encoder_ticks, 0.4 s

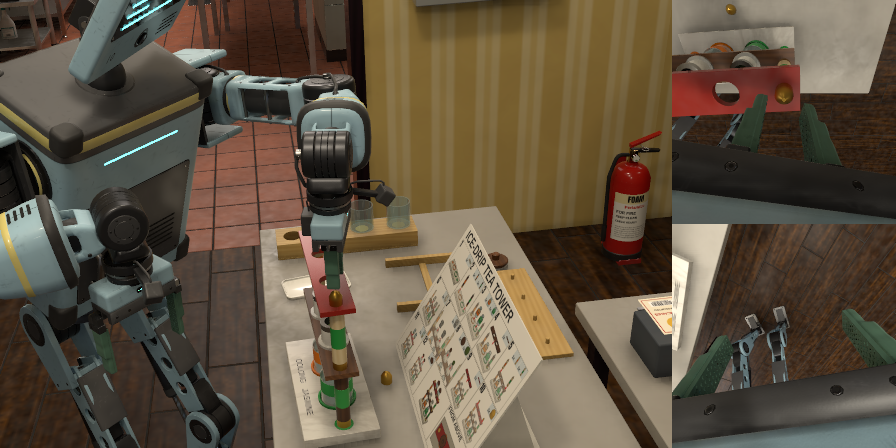R joints 116 58 -85 118 -83 97 -114, 419 -270 317, 0 0 -100, -10 -100 0, 110. L joints 117 5 -87 64 -85 97 -91, 559 9 335, 0 0 -100, 50 -86 0, 34. Torso joints 460. Base. Camera 1287 -881 1055, -55 68 -48, 80 60 -6
3364,2712,1080,3392,1109,3155,750,110,3382,2110,1061,2773,1081,3151,1013,34,460,0,0,2048

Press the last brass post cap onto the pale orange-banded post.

3363,2703,1079,3384,1108,3156,751,110,3379,2111,1060,2765,1080,3150,1005,34,460,7,6,2048
